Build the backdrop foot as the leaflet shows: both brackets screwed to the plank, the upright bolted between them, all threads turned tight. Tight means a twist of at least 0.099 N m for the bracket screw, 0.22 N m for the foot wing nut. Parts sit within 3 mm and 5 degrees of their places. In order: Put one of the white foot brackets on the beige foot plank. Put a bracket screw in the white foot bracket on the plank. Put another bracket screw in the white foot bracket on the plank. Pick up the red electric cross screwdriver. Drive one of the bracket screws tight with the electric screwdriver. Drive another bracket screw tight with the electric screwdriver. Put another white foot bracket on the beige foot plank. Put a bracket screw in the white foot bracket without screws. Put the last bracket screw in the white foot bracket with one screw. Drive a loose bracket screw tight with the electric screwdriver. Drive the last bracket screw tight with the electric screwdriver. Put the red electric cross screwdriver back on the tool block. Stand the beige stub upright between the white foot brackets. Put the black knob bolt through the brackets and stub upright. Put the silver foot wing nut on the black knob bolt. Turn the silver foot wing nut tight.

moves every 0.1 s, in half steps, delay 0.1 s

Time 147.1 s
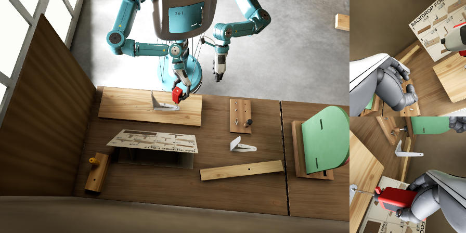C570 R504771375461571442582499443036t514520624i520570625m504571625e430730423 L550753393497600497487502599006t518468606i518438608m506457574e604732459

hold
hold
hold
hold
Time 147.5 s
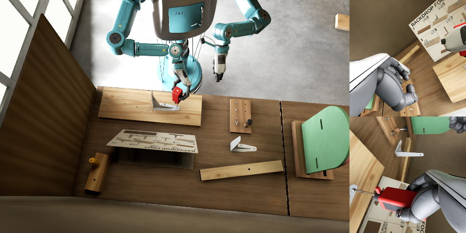C570 R504771375461571442582498443036t514520624i520570625m504571625e430730423 L550753393497600497487502599006t518468606i518438608m506457574e604732459

hold
R500508500
hold
hold
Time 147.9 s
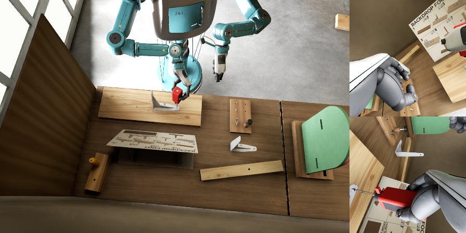C570 R504771375461571442582498443036t514520624i520570625m504571625e430730423 L550753393497600497487502599006t518468606i518438608m506457574e604732459

hold
hold
hold
R499508499
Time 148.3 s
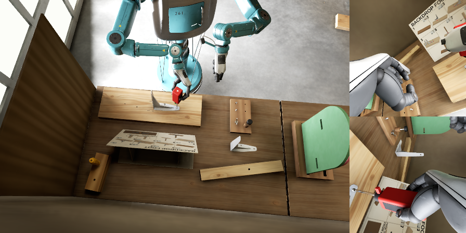C570 R504771375461571442582498443036t514520624i520570625m504571625e430730423 L550753393497600497487502599006t518468606i518438608m506457574e604732459

hold
R499508501
hold
hold
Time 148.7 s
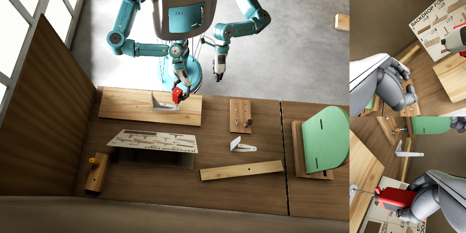C570 R504771375461571442582498443036t514520624i520570625m504571625e430731424 L550753393497600497487502599006t518468606i518438608m506457574e604732459

hold
R499508499
hold
hold
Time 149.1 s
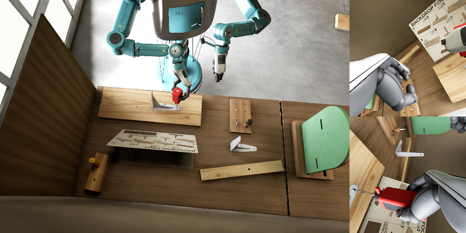C570 R504771375461571441582498443036t514520624i520570625m504571625e430731424 L550753393497600497487502599006t518468606i518438608m506457574e604732459

hold
R499508501
hold
hold
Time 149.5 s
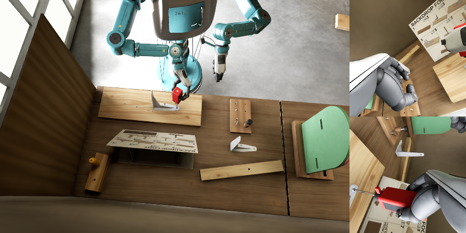C570 R504772375461571441582498443036t514520624i520570625m504571625e430731424 L550753393497600497487502599006t518468606i518438608m506457574e604732459

hold
hold
R500508500
hold
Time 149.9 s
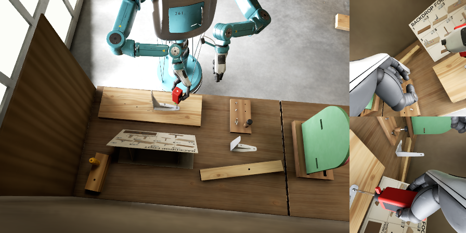C570 R504772375461571442582498443036t514520624i520570625m504571625e430731424 L550753393497600497487502599006t518468606i518438608m506457574e604732459

hold
hold
hold
hold
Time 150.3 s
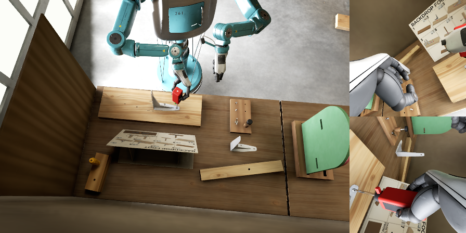C570 R504772375461571442582498443036t514520624i520570625m504571625e430731424 L550753393497600497487502599006t518468606i518438608m506457574e604732459

hold
hold
hold
hold
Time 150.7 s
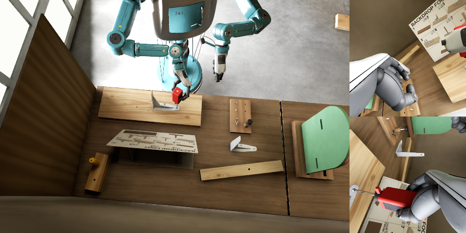C570 R504772375461571442582498443036t514520624i520570625m504571625e430731424 L550753393497600497487502599006t518468606i518438608m506457574e604732459

hold
hold
Rt505533490
hold
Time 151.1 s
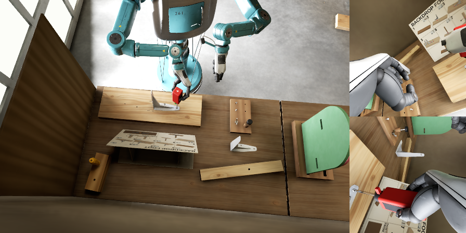C570 R504772375461571441583498444036t514520624i520570625m504571625e430731424 L550753393497600497487502599006t518468606i518438608m506457574e604732459

hold
R497502500
R497498500e499490499
R499496499
hold
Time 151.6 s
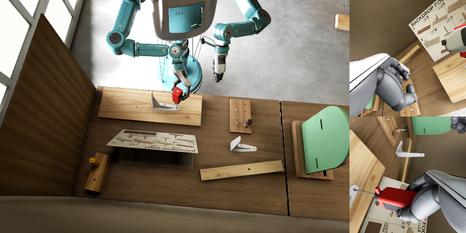C570 R504772375462572442583499444036t515520624i520570625m504571625e430730424 L550753393497600497487502599006t518468606i518438608m506457574e604732459

R500496500500498500500
R499496501500496500500
R499494501500494500500
R499494501500490500500
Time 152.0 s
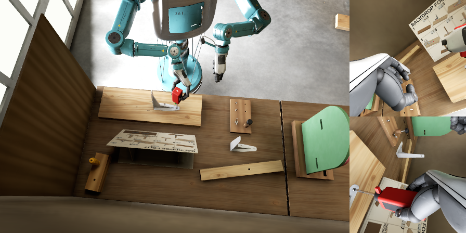C570 R503772375463572441584499446036t515520624i520570625m504571625e429730424 L550753393497600497487502599006t518468606i518438608m506457574e604732459

R499494501500488500500
R500492500499490499500
R501494501499490499500
R500498503500490500500
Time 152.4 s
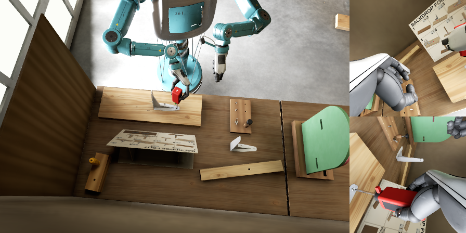C570 R503771375468571438588498453036t516520624i520571625m504571625e426729425 L550753393497600497487502599006t518468606i518438608m506457574e604732459

R499498501500492500500
R499496501500492500500
R500496500500494500500
R500496500500496500500t501533490i500478493
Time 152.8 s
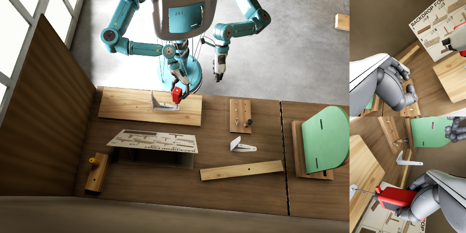C570 R503770375472571436591498459036t516520624i520571625m504571625e423729426 L550753393497600497487502599006t518468606i518438608m506457574e604732459

R500496500500498500500
hold
hold
hold
R499488501
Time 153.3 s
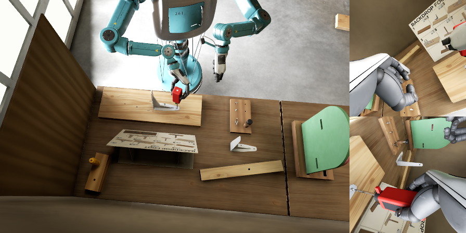C570 R503770375473572436592498460036t516520624i520571625m504571625e423728426 L550753393497600497487502599006t518468606i518438608m506457574e604732459

R499476501500498500500
R492460503500492500500
R482452507500484500500
R470460510500474500500
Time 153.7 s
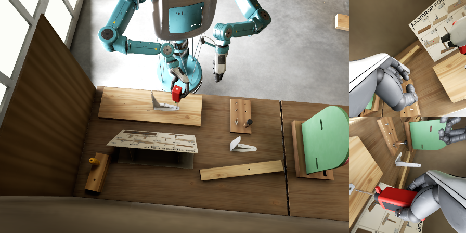C570 R503765375474572435593499462036t516520624i520571625m504571625e421726426 L550753393497600497487502599006t518468606i518438608m506457574e604732459

R462478510501468501500
R459486510501464501500t500533490
R458488512500464500500
R458488512500464500500e446478543
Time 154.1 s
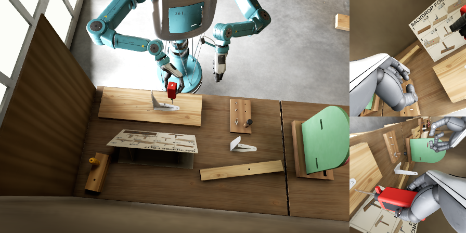C570 R496760377489572431599499484036t516520624i520571625m504571625e408722433 L550753393497600497487502599006t518468606i518438608m506457574e604732459

R459490510500464500500e455478540
R460500509500466500500
R466514509500472500500
R480528503500484500500
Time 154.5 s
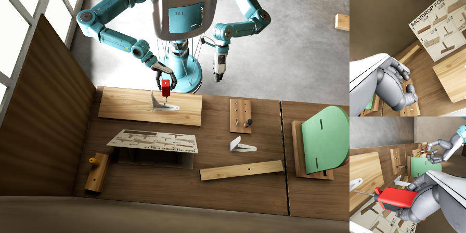C570 R488758379508571430599499510036t514520624i520570625m504571625e398718442 L550753393497600497487502599006t518468606i518438608m506457574e604732459

R493536501500494500500
R500524500
hold
R501498501
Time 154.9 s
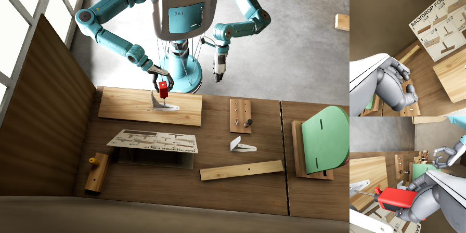C570 R485764380513571431598499517036t514520624i520570625m504571625e396720444 L550753393497600497487502599006t518468606i518438608m506457574e604732459

hold
R499500501
R497506503503500500500
R497512503
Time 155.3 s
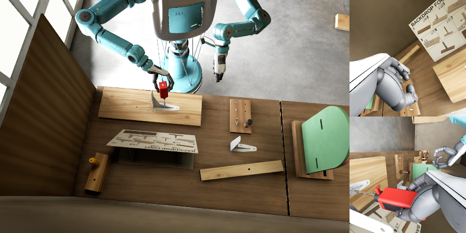C570 R485765380513571431598499517036t514520624i520570625m504571625e396720444 L550753393497600497487502599006t518468606i518438608m506457574e604732459

R499512501501500499500
R500508500
R500504500
R503502500
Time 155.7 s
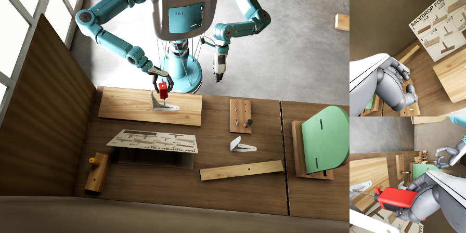C570 R485767380513572432598498517036t514520624i520570625m504571625e396721444 L550753393497600497487502599006t518468606i518438608m506457574e604732459

hold
R501500499
R501502499
R500502500
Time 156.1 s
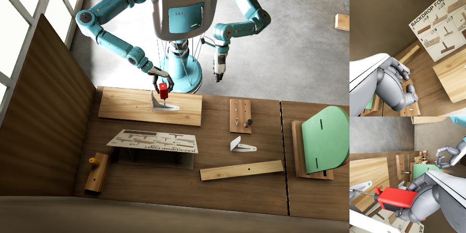C570 R485768380513572432598498517036t514520624i520570625m504571625e396721444 L550753393497600497487502599006t518468606i518438608m506457574e604732459

R499502501t503533489
hold
R499504501
hold
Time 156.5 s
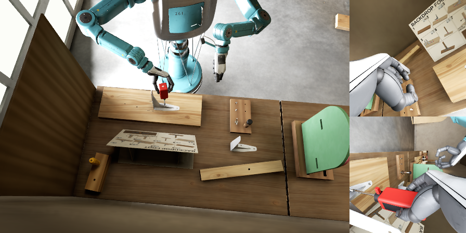C570 R485768380514572432598498517036t514520624i520570625m504571625e396722444 L550753393497600497487502599006t518468606i518438608m506457574e604732459

hold
R500508500
R500512500
hold
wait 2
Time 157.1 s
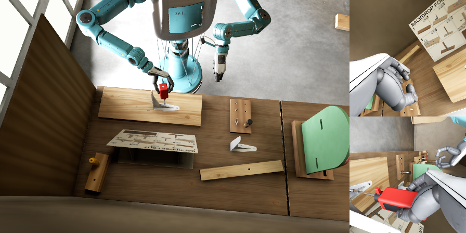C570 R486768380514572432598498518036t513520624i520570625m504571625e396722444 L550753393497600497487503599006t518468606i518438608m506457574e604732459

R497512500t505533490
hold
hold
hold
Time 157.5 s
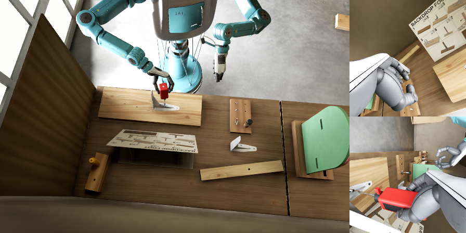C570 R486768380514571432598498518036t513520624i520570625m504571625e396722444 L550753393497600497487502599006t518468606i518438608m506457574e604732459

hold
hold
hold
hold
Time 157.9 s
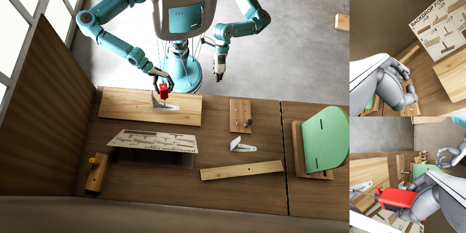C570 R486769380514572432598498518036t513520624i520570625m504571625e396722444 L550753393497600497487502599006t518468606i518438608m506457574e604732459

R499510499t506533490
hold
R499510501
R499510501
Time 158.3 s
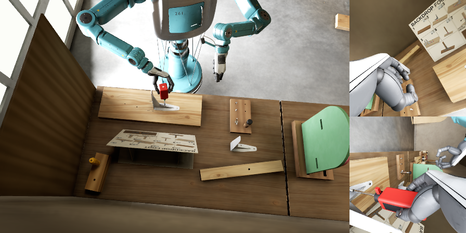C570 R486769380514572432598498518036t514520624i520570625m504571625e396722444 L550753393497600497487503599006t518468606i518438608m506457574e604732459

hold
hold
hold
R499510499
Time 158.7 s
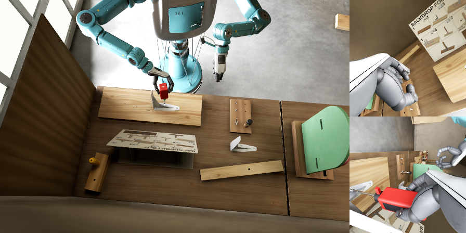C570 R486769380514572432598498518036t514520624i520570625m504571625e396722444 L550753393497600497487502599006t518468606i518438608m506457574e604732459

hold
R499510501
R499510501
hold
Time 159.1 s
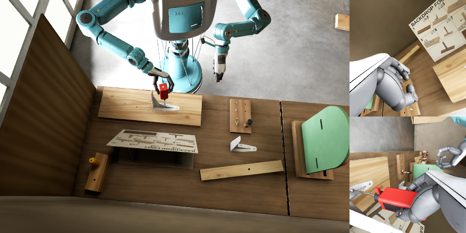C570 R486769380514572432598498518036t514520624i520570625m504571625e396722444 L550753393497600497487502599006t518468606i518438608m506457574e604732459

hold
hold
hold
R499510499
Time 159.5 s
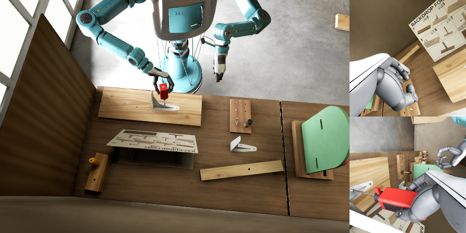C570 R486769380514572432598498518036t514520624i520570625m504571625e396722444 L550753393497600497487502599006t518468606i518438608m506457574e604732459

hold
R499510501
hold
hold
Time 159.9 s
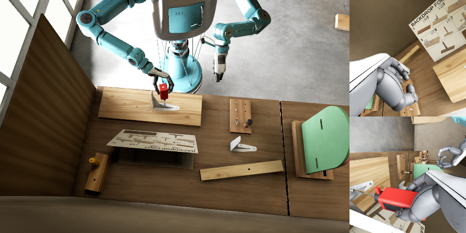C570 R486770380514572432598498518036t514520624i520570625m504571625e396722444 L550753393497600497487502599006t518468606i518438608m506457574e604732459

Rt506533490
hold
hold
hold
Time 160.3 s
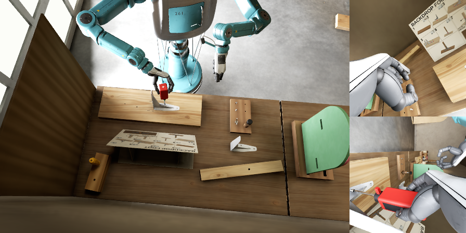C570 R486770380514572432598498518036t514520624i520570625m504571625e396722444 L550753393497600497487502599006t518468606i518438608m506457574e604732459

hold
hold
R500508500
hold
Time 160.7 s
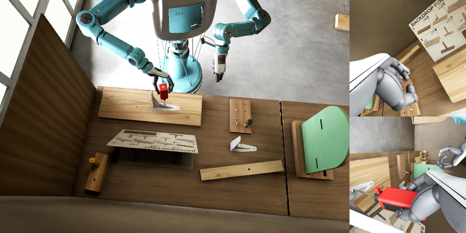C570 R485770380514572432598498518036t515520624i520570625m504571625e396722444 L550753393497600497487502599006t518468606i518438608m506457574e604732459

hold
R499508499
hold
hold
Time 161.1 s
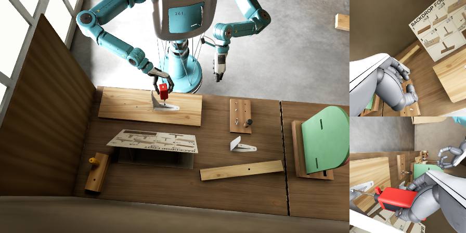C570 R485770380514572432598498518036t515520624i520570625m504571625e396722444 L550753393497600497487502599006t518468606i518438608m506457574e604732459

hold
hold
R500508500
hold
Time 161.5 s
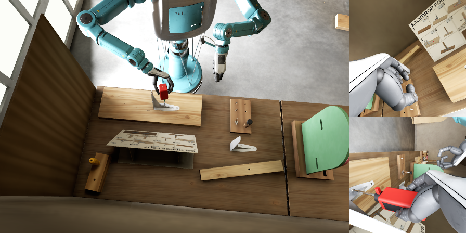C570 R485770380514572432598498518036t515520624i520570625m504571625e396722444 L550753393497600497487502599006t518468606i518438608m506457574e604732459

hold
R499508501
hold
hold
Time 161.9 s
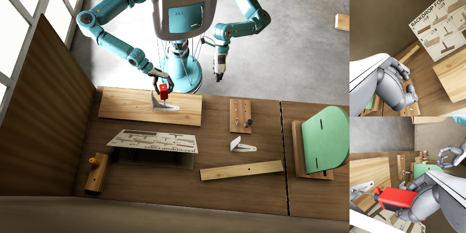C570 R485770380514572432598498518036t515520624i520570625m504571625e396722444 L550753393497600497487502599006t518468606i518438608m506457574e604732459

hold
R500508500
hold
hold
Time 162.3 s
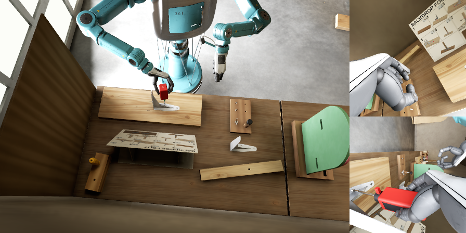C570 R485771380514572432598498518036t515520624i520570625m504571625e396723444 L550753393497600497487502599006t518468606i518438608m506457574e604732459

hold
hold
R500508500
hold
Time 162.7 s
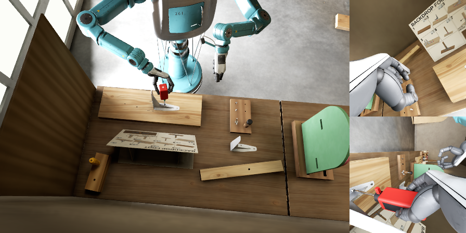C570 R485771380514572432598498518036t515520624i520570625m504571625e396723444 L550753393497600497487502599006t518468606i518438608m506457574e604732459

hold
hold
hold
R500508500
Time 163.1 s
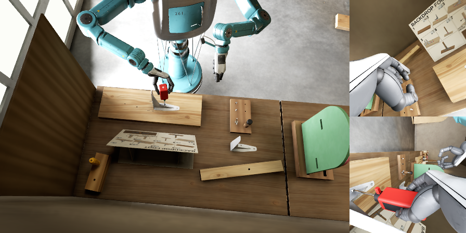C570 R485771380514572432598498518036t515520624i520570625m504571625e396723444 L550753393497600497487502599006t518468606i518438608m506457574e604732459

hold
hold
hold
R500508500
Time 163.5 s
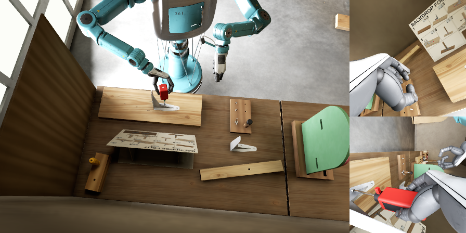C570 R486771380514572432598498518036t515520624i520570625m504571625e396723444 L550753393497600497487502599006t518468606i518438608m506457574e604732459

hold
hold
hold
R499508501
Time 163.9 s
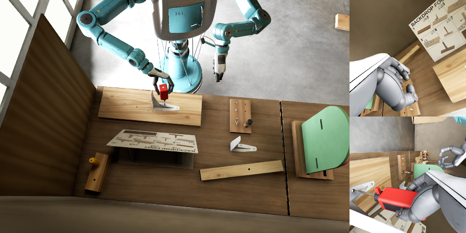C570 R486771380513572432598498517036t515520624i520570625m504571625e396723444 L550753393497600497487502599006t518468606i518438608m506457574e604732459

hold
hold
R500508500
hold
